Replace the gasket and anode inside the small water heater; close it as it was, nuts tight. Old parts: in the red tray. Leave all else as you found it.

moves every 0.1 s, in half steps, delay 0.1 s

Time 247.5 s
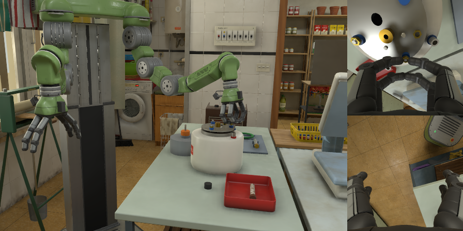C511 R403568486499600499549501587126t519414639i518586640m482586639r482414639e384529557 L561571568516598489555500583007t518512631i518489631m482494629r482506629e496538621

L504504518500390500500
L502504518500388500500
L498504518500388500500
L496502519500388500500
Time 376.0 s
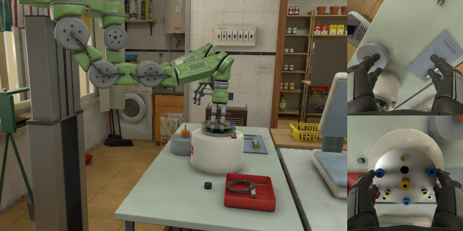C511 R544572572497600499518501598126t519429647i518572647m482572647r482429647e472519551 L540562655500600500588500548109t519562647i518438647m482437647r482563647e468523639

R498506498i505457504m505448503r505544503
R498504498i505457504m505448503r505544503
R496504498i505457505m505448504r505544504
R496506498i505457505m505448504r505544504
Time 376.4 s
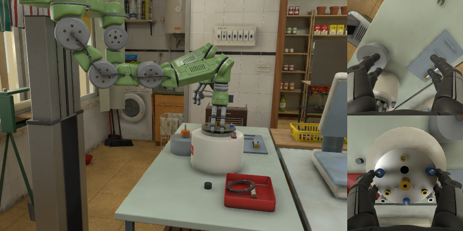C511 R544575572497600499518501598126t519429647i518572647m482572647r482429647e471520551 L540562655500600500588500548109t519562647i518438647m482437647r482563647e468523639

R496506498i505457505m505448504r505544504
R496506496i505457505m505448504r505544504
R496508496i505457505m505448504r505544504
R498494498i505457505m505448504r505544504
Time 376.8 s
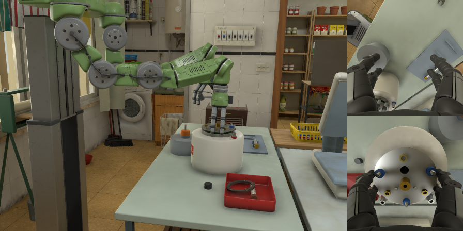C511 R544575572498600499518501598126t519429647i518572647m482572647r482429647e471521551 L540562655500600500588500548109t519562647i518438647m482437647r482563647e468523639

Ri505457505m505448504r505544504
R498496498i505457505m505448504r505544504
Ri505457505m505448504r505544504
Ri505457505m505448504r505544504
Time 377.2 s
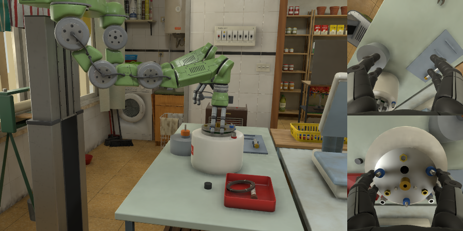C511 R544575572497600499518501598126t519429647i518572647m482572647r482429647e471520551 L540562655500600500588500548109t519562647i518438647m482437647r482563647e468523639

Ri505457505m505448504r505544504
Ri505457505m505448504r505544504 Lt500499500i500501500m500501500r500499500
R498494498i505457505m505448504r505544504 Lt500494500i500507500m500507500r500493500
R496490498i505457505m505448504r505544504 Lt500489500i500512500m500511500r500488500
Ri505457505m505448504r505544504 Li500512500m500511500r500488500
Ri505457504m505448503r505544503 Lt500493500i500512500m500511500r500488500
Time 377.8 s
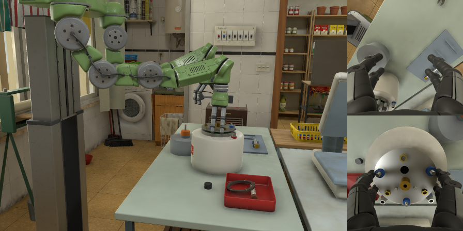C511 R544575572497600499518501598126t519429647i518572647m482572647r482429647e471520551 L541562655500600500588500548093t519555647i518446647m482445647r482554647e468523639

R496496498i505457504m505448503r505544503 Lt500496499i500512495m500511497r500488495
R496500498i505457505m505448504r505544504 Lt500496500i500512492m500511494r500488492
Ri505457505m505448504r505544504 Lt500494500i500513486m500512488r500488486
Ri505457505m505448504r505544504 Lt500492496i500511488m500513486r500488488
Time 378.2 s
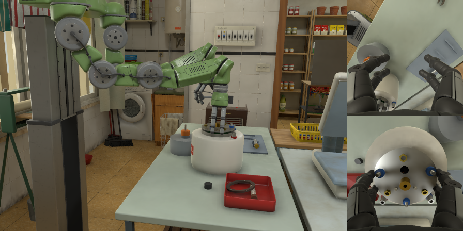C511 R544575572497600499518501598126t519429647i518572647m482572647r482429647e471520551 L540562655500600500588500548068t519547647i518464639m482461641r482537639e468523639

Ri505457505m505448504r505544504 Lt500491492i500510492m500511490r500489492
Ri505457505m505448504r505544504 Lt500491490i500510497m500511495r500490497
Ri505457505m505448504r505544504 Lt500489488i500506499m500510499r500494499
Ri505457505m505448504r505544504 Lt500490491i500506500m500506500r500494500
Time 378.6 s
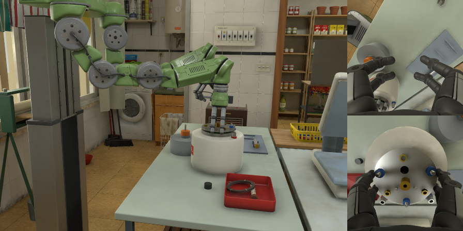C511 R544575572497600499518501598126t519429647i518572647m482572647r482429647e471520551 L540562655500600500588500548043t519535636i518475631m482475631r482525631e468523639

Ri505457505m505448504r505544504 Lt500491494i500505499m500506499r500494499
Ri505457505m505448504r505544504 Lt500494498i500505500
Ri505457505m505448504r505544504 Lt500495500r500497500
Ri505457505m505448504r505544504 Lt500494500
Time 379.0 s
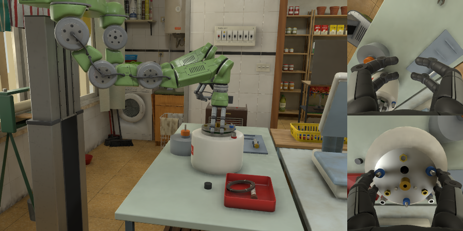C511 R544575572497600499518501598126t519429647i518572647m482572647r482429647e471520551 L540562655500600500588500548030t519526631i518480631m482480630r482520630e468523639

Ri505457505m505448504r505544504 Lt500497499i500501499m500501499r500499499
R496494498i505457505m505448504r505544504 Lt500499500i500500499m500500501r500499500
R496492498i505457505m505448504r505544504 Li500501500m500501500
R496492500i505457505m505448504r505544504 Lt500497499i500505499m500504499r500496499
Ri505457504m505448503r505544503 Lt500497500i500500501m500501500r500501500
R498496498i505457504m505448503r505544503 Lr500501500
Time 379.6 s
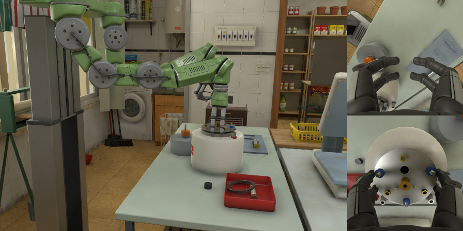C511 R544575572497600499518501598126t519429647i518572647m482572647r482429647e471520551 L541562655500600500588500548022t519521630i518483630m482482630r482517630e468523639

R498500498i505457505m505448504r505544504 Lm500498501
Ri505457505m505448504r505544504
Ri505457505m505448504r505544504 Li500499500
Ri505457504m505448503r505544504
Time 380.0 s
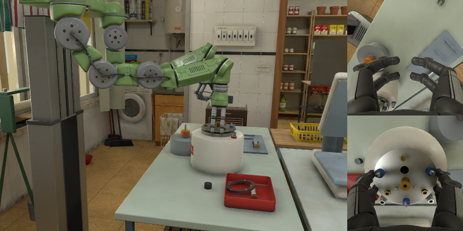C511 R544575572497600499518501598126t519429647i518572647m482572647r482429647e471520551 L540562655500600500588500548022t519519631i518481631m482481631r482519630e468523639

Ri505457505m505448504r505544504
R498494498t497533505i505457505m505448504r505544504
Ri505457505m505448504r505544504
Ri505457504m505448503r505544504
Ri505457504m505448503r505544504
R496494498i505457504m505448503r505544504
Ri505457504m505448503r505544504
Ri505457504m505448503r505544504
Ri505457504m505448503r505544504
R496498498t498528505i503463505m503455505r503538505 Lt500499500i500501500m500501500r500499500
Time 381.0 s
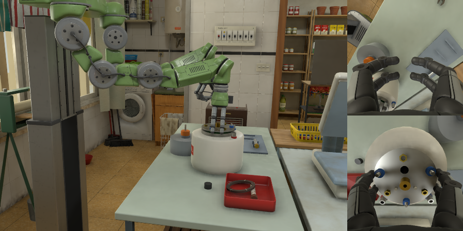C511 R544575572497600499518501598126t518428647i518572647m482572647r482428646e471520551 L540562655500600500588500548021t519519631i518482631m482481631r482518630e468523639

Rt499512503i502485504m502482505r502516504
Rt500499500i500501500m500501500r500499500
Rt500499500
Rt500499500i500501500m500501500r500499500
Rt500499500i500501500m500501500r500499500
Rt500496499i500504499m500503499r500496499
Rt500490494i500510494m500510494r500490495
Rt500490493i500510494m500511493r500490494
Rt500493495i500507495m500507495
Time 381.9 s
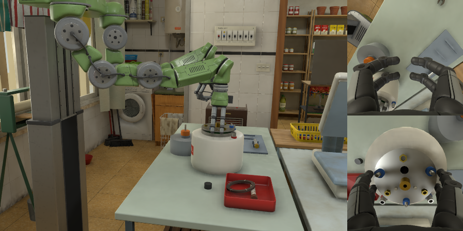C511 R544575572497600499518501598126t519420643i518580643m482580643r482420644e471520551 L540562655500600500588500548021t519518631i518482631m482482631r482518630e468523639

Rm500503498
R498498498
hold
hold
hold
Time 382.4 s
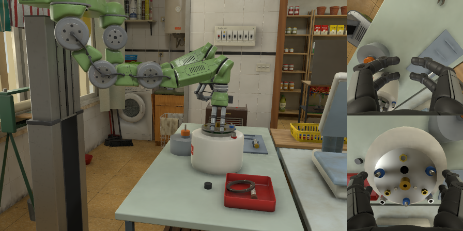C511 R544575572497600499518501598126t519415640i518585640m482585640r482415640e471520551 L540562655500600500588500548021t519518631i518482631m482482631r482518630e468523639

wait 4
R496484498 L504498483
R496466496e504492500 L515500464498502498500e513494491
R496454484500504500500 L524500443496502498500e519494484
R498454464500508500500 L531500429496502496500
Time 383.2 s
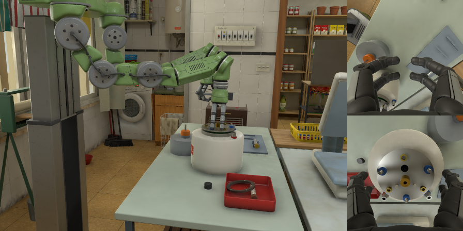C511 R544569571497600499519501598126t519415640i518585640m482585640r482415640e471519551 L544563648501600498588500547021t519518631i518482631m482482631r482518630e470522637

R499468434500512500500 L531502412496502496500
R497486406500518500500 L532504402496504496500
R493494386500522500500 L530502395494504497500
R488496379500524500500 L525502391494502497500
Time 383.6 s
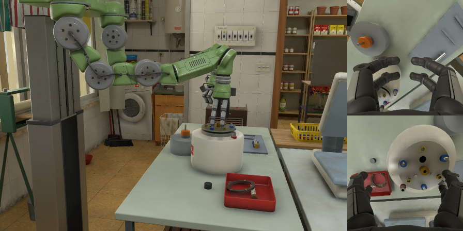C511 R544565557498600500529501596126t519415640i518585640m482585640r482415640e470517545 L551564631502600496589500545021t519518631i518482631m482482631r482518630e474524632

R482494377500524500500 L519502390494502497500
R474494382500524498500 L515502390493504495500
R468496385498526498500 L509502387493504495500
R465496387498526500500 L505502387494502497500
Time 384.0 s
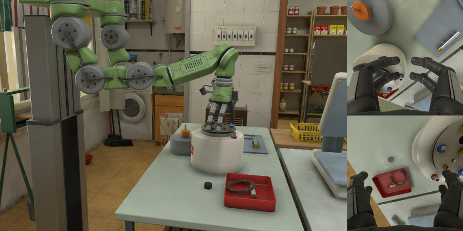C511 R540565531499600501546500589126t519415640i518585640m482585640r482415640e466519533 L555565607504600491590500543021t519518631i518482631m482482631r482518630e479525623

R461494389498524500500 L498504384494502497500
R457496392500524500500 L494504382493504495500
R451496394500526500500 L486504383492504497500
R446494399498526500500 L482502383492504497500
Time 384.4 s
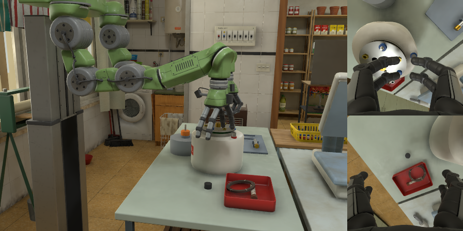C511 R532564507499600501562500579126t519415640i518585640m482585640r482415640e459520523 L555566582506599487591500541021t519518631i518482631m482482631r482518630e481527613

R442494405498524500500 L479502392494502497500
R439494410498524500500 L477502408494502497500
R435496414498524500500 L479508434
R434496418500524500500 L486512459
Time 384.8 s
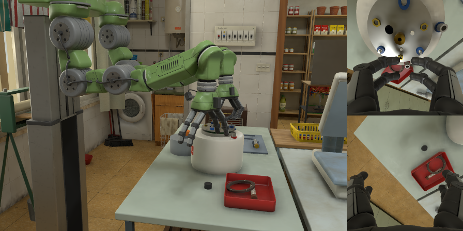C511 R520563486500600500575500566126t519415640i518585640m482585640r482415640e451521515 L551567559507598483592500540021t519518631i518482631m482482631r482518630e480528604

R435496428500522500500 L492512481498500498500
R442494440498520500500
R451494455498516500500
R463496470498512500500
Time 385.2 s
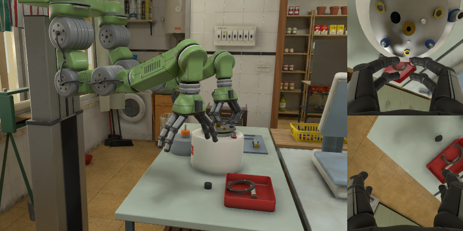C511 R506562470501600501585499552126t519415640i518585640m482585640r482415640e442521510 L550569555508598483592500540021t519518631i518482631m482482631r482518630e479530601

R478498484
R491498495500502502500
hold
hold
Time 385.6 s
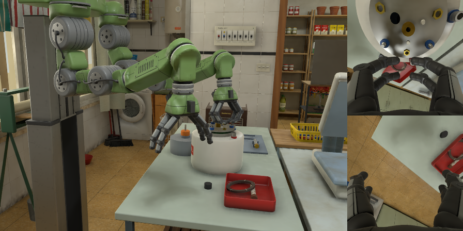C511 R503562467500600501587500550126t519415640i518585640m482585640r482415640e441521509 L550569555508598482592500540021t519518631i518482631m482482631r482518630e479530601

hold
hold
R497498506 L496498504
R499498508 L497498506
L499498506
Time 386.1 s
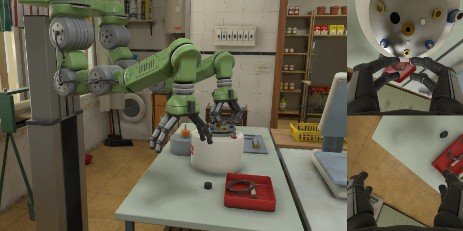C511 R503562468500600501587500550126t519415640i518585640m482585640r482415640e441521509 L550569555508598482592500540021t519518631i518482631m482482631r482518630e479530601

hold
hold
L498500502
L498510504500502500500
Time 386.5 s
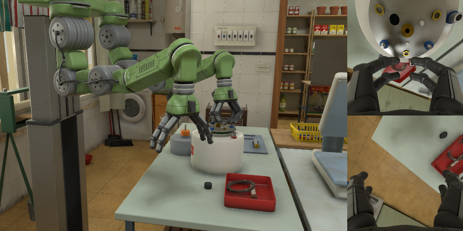C511 R503562468500600501587500550126t519415640i518585640m482585640r482415640e441521509 L550569556508598482592500540021t519518631i518482631m482482631r482518630e479530601

L500520504
L500524504
L498520502
L498516502
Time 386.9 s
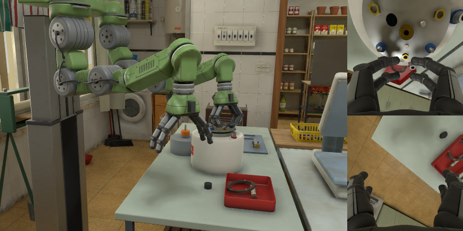C511 R503562468500600501587500550126t519415640i518585640m482585640r482415640e441521509 L551574556508598483592500539021t519518631i518482631m482482631r482518630e479532602

L498512502
L498506502
hold
hold
Lt500495500i500505500m500505500r500496500
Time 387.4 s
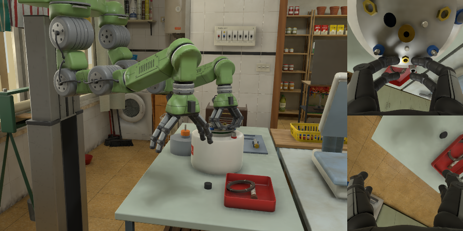C511 R503562468500600501587500550126t519415640i518585640m482585640r482415640e441521509 L550575556508598482592500539020t519518631i518482630m482482631r482518630e479532602

hold
Lm500505500r500495500
Lt500497500i500505500m500505500r500495500
Lt500500501i500502500m500505500
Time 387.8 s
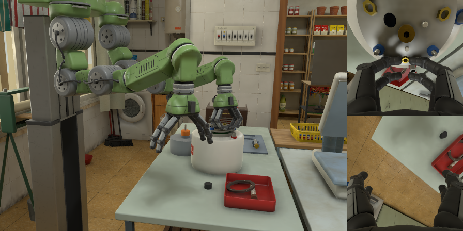C511 R503562468500600501587500550126t519415640i518585640m482585640r482415640e441521509 L551575556508598483592500539011t519513630i518487630m482487631r482513630e479532602

Lt500502500i500499500m500505500r500495500
Lm500505500r500495500
Lm500505500
Lm500504500r500495500
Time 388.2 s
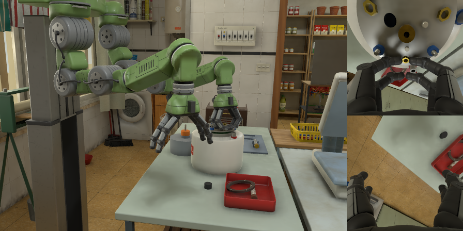C511 R503562468500600501587500550126t519415640i518585640m482585640r482415640e441521509 L550575556508598483592500539012t519515630i518487630m482492631r482508630e479532602

Lt500497500i500503499m500502498r500498499
Li500504499m500503498r500497498
hold
L498494502
L498486502t500498499i500503499
L498474502t500497499
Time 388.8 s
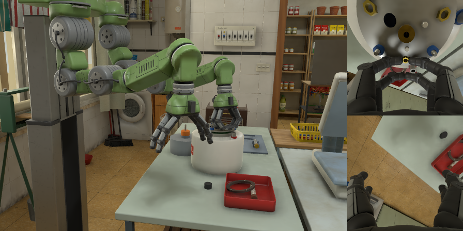C511 R503562468500600501587500550126t519415640i518585640m482585640r482415640e441521509 L550575556508598483592500539009t519513630i518488630m482494630r482507630e479532602

L498462504i500503499r500497499
L499464508500480502500m500504498
L501476514500450502500
L506488520500422500500
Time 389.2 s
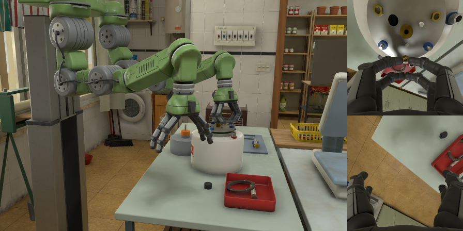C511 R503562468500600501587500550126t519415640i518585640m482585640r482415640e441521509 L551568557509598483587500549008t519512630i518489630m482494630r482507630e479530602

L506496523500404500500t500497499i500504499m500504498r500496498
L507496525500396500500t500497498i500505498m500505497r500495497
L509496527500394500500t500496498
L509498525500394500500i500506497m500506497r500494497
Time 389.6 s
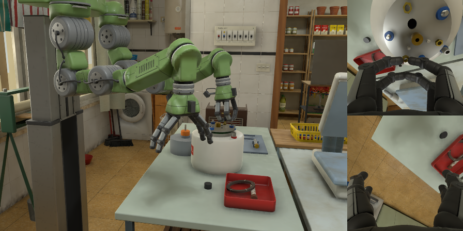C511 R503562468500600501587500550126t519415640i518585640m482585640r482415640e441521509 L553567562517598493535500594008t519512631i518489630m482494630r482506630e478533601

L509498525500392500500t500496497
L507498525500392500500t500495497i500507497m500507497
L507498527500392500500r500494497
L509498527500392500500
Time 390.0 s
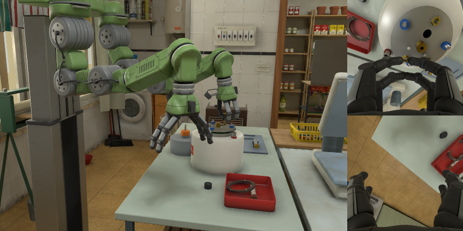C511 R503562468500600501587500550126t519415640i518585640m482585640r482415640e441521509 L555567567517598508457500591008t519512631i518489631m482495630r482506630e481531598

L509496527500392500500
L507496527500400500500
L507498525500410500500
L504498522500424500500
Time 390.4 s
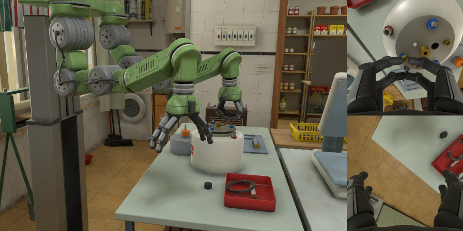C511 R503562468500600501587500550126t519415640i518585640m482585640r482415640e441521509 L557567573507598518407500536008t519512631i518489631m482495631r482506630e487526597

L502496518500442500500
L499496512500464500500
L499498506500484500500
hold
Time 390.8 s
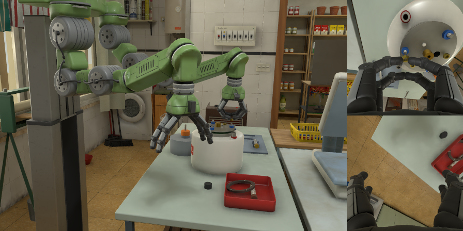C511 R503562468500600501587500550126t519415640i518585640m482585640r482415640e441521509 L558567576500598519400500501008t519512631i518489631m482495631r482506630e490524597

hold
hold
L498504498504500504500
L497512494509500505500
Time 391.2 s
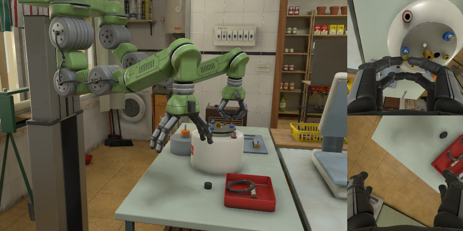C511 R503562468500600501587500550126t519415640i518585640m482585640r482415640e441521509 L558568575498598520400498498008t519512631i518489631m482495631r482506630e491523597

L496514496507500505500
L496512500
L496510504
L496508504500502498500
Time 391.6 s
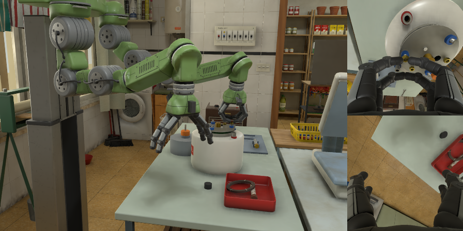C511 R503562468500600501587500550126t519415640i518585640m482585640r482415640e441521509 L558570574495597523400496498008t519512631i518489631m482495631r482506630e492521595

L498504504500512498500
L500502502500524500500
R498498502 L502502502500542500500
L504502502500558500500
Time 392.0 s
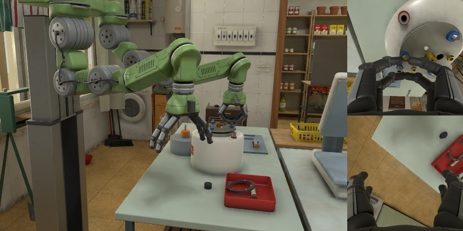C511 R503562468500600501587500550126t519415640i518585640m482585640r482415640e441521509 L558571575499597524401496511007t519512631i518489631m482495631r482506630e491523595

L506502499500582500500
L508502495502602500500
L507502493502612500500
L505502491502614500500
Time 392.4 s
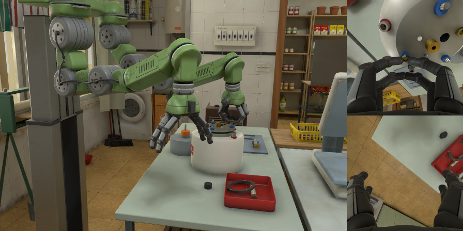C511 R503562468500600501587500550126t519415640i518585640m482585640r482415640e441521509 L561571573515597518434496575007t519512630i518489631m482495631r482506630e485530597

L501502490502614500500
L499502488500614500500
L497502488500614500500
L493502489500614500500
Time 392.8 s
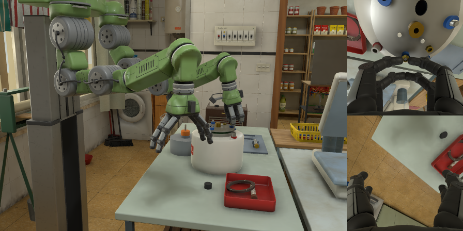C511 R503562468500600501587500550126t519415640i518585640m482585640r482415640e441521509 L562571569524597501511496599007t519512631i518489631m482495631r482506630e481535602

L491502491502614498500
L487502491502616498500
L485502493500614500500
L484502498500614502500
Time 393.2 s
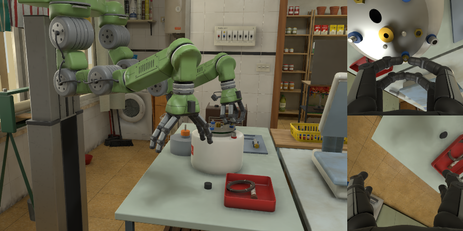C511 R503562468500600501587500550126t519415640i518585640m482585640r482415640e441521509 L560571566520597486575495566007t519512631i518489631m482495631r482506630e481536605

L484502500500614500500
L482502502500614500500
L482502506500616500500
L483502508500614500500
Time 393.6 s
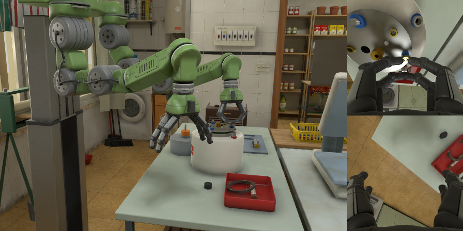C511 R503562468500600501587500550126t519415640i518585640m482585640r482415640e441521509 L556571565499597476597495478007t519512630i518489631m482495631r482506630e486529607

L485502512500612500500
L487502513500614500500
L489502515500614500500
L492502517500612500500
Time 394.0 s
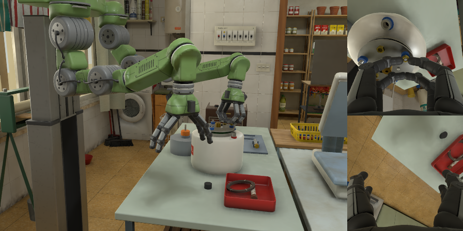C511 R503562468500600500587500550126t519415640i518585640m482585640r482415640e441521509 L553571568482597485549495413007t519512630i518489631m482495631r482506630e492517605

L496502519500614500500e528446477
L498502518502614500500e520462476
L500500518502612500500e512474475
L504500516500610500500e506482477
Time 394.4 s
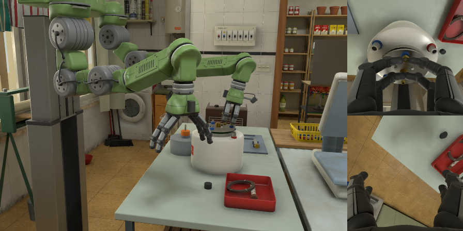C511 R503562468500600501587500550126t519415640i518585640m482585640r482415640e441521509 L553571571477597503469496405007t519512630i518489631m482495631r482506630e496508600

L503502514500596500500e500492482
L503500510502574500500e497498486
L501500508502542500500
hold
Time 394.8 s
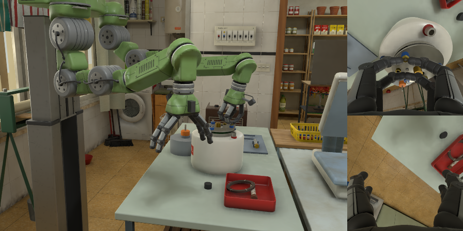C511 R503562468500600501587500550126t519415640i518585640m482585640r482415640e441521509 L555571573482597515424496435007t519512630i518489631m482495631r482506630e496507597

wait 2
Lt500498499i500504498m500503498r500497498
Lt500499500i500501500m500501500r500499500
Lt500501500i500499500m500499500r500501500
Lt500502500i500498500m500498500r500502500
Lt500503500i500497500m500498499r500502499
Lt500504500i500496500m500497499r500503499
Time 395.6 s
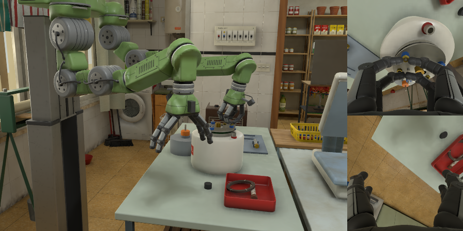C511 R503562468500600501587500550126t519415640i518585640m482585640r482415640e441521509 L555572574482597516424496435010t519513630i518488631m482493631r482508631e495507597

Lt500507500i500493500m500489500r500509500
Lt500504500i500496500
Lt500501500
L496498502r500503500
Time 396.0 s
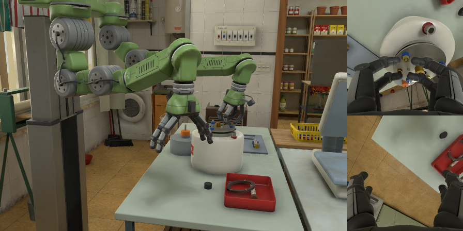C511 R503562468500600501587500550126t519415640i518585640m482585640r482415640e441521509 L555572574482597516424496435021t519519630i518482631m482484631r482516630e495507597

Lm500499500r500502500
hold
L496500500500488496500
L492502499499466490500
